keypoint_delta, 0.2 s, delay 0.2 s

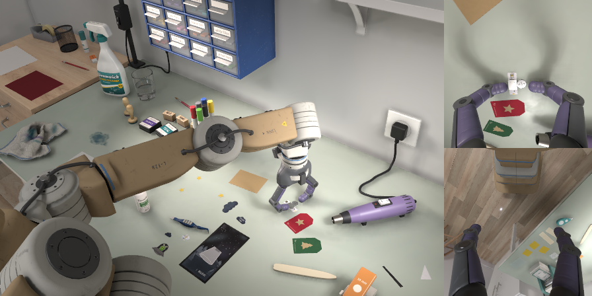R -109 568 209, 0 100 0, 15 0 99, 126, tips 0 -74 146, 0 74 147. L 106 833 789, 0 100 0, 88 0 48, 32, tips 0 25 130, 0 -24 130. Camera 831, -6 62 78, 100 9 0

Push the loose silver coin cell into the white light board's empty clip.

R500500500500500500500500500 L500501500490499495511500507t500494501i500507500
